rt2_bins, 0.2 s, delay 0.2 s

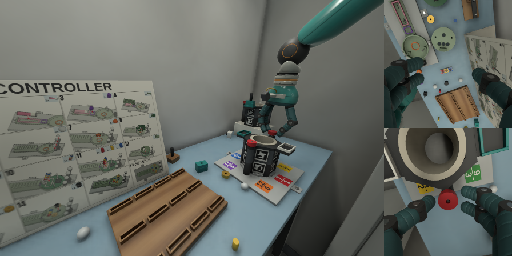R 260 -560 131, 1 1 -100, 93 -36 1, 32, tips 0 -25 145, 12 24 147, -12 24 147. L 478 165 293, 0 0 -100, 87 -50 0, 62, tips 0 40 145, 12 -39 146, -12 -39 146. Base. Head -46 20. Camera 173 -67 290, 65 -67 -34, -72 -70 0

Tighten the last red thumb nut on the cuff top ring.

0 128 128 128 127 127 215 190 128 128 128 128 128 128 128 128 128 128 128 128 128 128 128 128 128 128 128 128 128 128 128 128 128 128 128 128 128 128
